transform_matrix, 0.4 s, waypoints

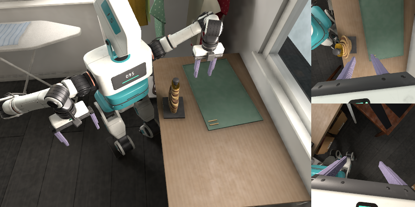R 320 -339 1092, 0 0 -100, 0 -100 0, 128. L 369 297 1120, 0 0 -100, 43 90 0, 60. Base. Camera 847 -304 1866, -50 33 -80, 57 82 -2
right matrix: 1.000 0.001 0.001 0.320 0.001 -1.000 0.001 -0.339 0.001 -0.001 -1.000 1.092; gripper: 0.128
left matrix: -0.900 0.435 -0.003 0.369 0.435 0.900 -0.001 0.297 0.002 -0.002 -1.000 1.120; gripper: 0.060
base: 0.000 0.000 0.000

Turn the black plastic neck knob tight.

done
